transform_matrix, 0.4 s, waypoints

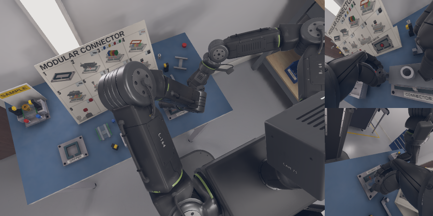R 403 -73 939, 1 -1 -100, -41 91 -1, 17, tips 12 25 104, 20 53 105, 5 56 105, -8 33 50, -18 33 45. L 406 60 939, 0 0 -100, -84 -54 0, 18, tips 13 -24 104, 20 -55 105, 5 -56 105, -8 -34 50, -18 -33 45. Base. Camera 151 245 1711, 30 -19 -94, -44 -90 4
right matrix: -0.910 -0.415 0.005 0.403 -0.415 0.910 -0.012 -0.073 0.001 -0.013 -1.000 0.939; gripper: 0.017; thumb: 0.012 0.025 0.104; index: 0.020 0.053 0.105; middle: 0.005 0.056 0.105; ring: -0.008 0.033 0.050; little: -0.018 0.033 0.045
left matrix: 0.539 -0.842 0.004 0.406 -0.843 -0.539 0.002 0.060 0.000 -0.004 -1.000 0.939; gripper: 0.018; thumb: 0.013 -0.024 0.104; index: 0.020 -0.055 0.105; middle: 0.005 -0.056 0.105; ring: -0.008 -0.034 0.050; little: -0.018 -0.033 0.045
base: 0.000 0.000 0.000

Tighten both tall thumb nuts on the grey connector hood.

right matrix: -0.970 0.243 0.001 0.403 0.243 0.970 -0.005 -0.072 -0.002 -0.004 -1.000 0.939; gripper: 0.002; thumb: 0.015 0.042 0.098; index: 0.019 0.046 0.103; middle: 0.005 0.046 0.102; ring: -0.008 0.034 0.048; little: -0.018 0.034 0.044
left matrix: 0.086 -0.996 -0.002 0.406 -0.996 -0.086 -0.003 0.060 0.003 0.002 -1.000 0.940; gripper: 0.003; thumb: 0.014 -0.042 0.098; index: 0.018 -0.044 0.102; middle: 0.005 -0.049 0.102; ring: -0.008 -0.034 0.048; little: -0.018 -0.034 0.043
